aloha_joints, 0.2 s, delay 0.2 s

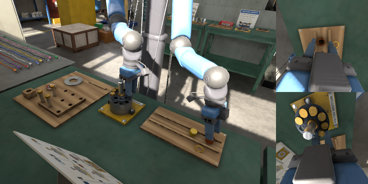R joints -49 33 64 0 -97 147, 439 198 108, 0 0 -100, -99 14 0, 21. L joints 43 12 85 -8 -85 33, 411 564 50, 6 25 -97, 97 -25 0, 44. Torso joints 807. Base. Camera 956 550 516, -71 -43 -55, -55 83 5
[0.746, 0.213, 1.479, -0.139, -1.475, 0.571, 0.47, -0.855, 0.576, 1.121, -0.001, -1.698, 2.561, 0.22, 0.807, 0.000, 0.000, 0.000]

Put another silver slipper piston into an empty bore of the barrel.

[0.745, 0.215, 1.475, -0.140, -1.476, 0.572, 0.48, -0.854, 0.572, 1.099, -0.001, -1.671, 2.560, 0.00, 0.807, 0.000, 0.000, 0.000]
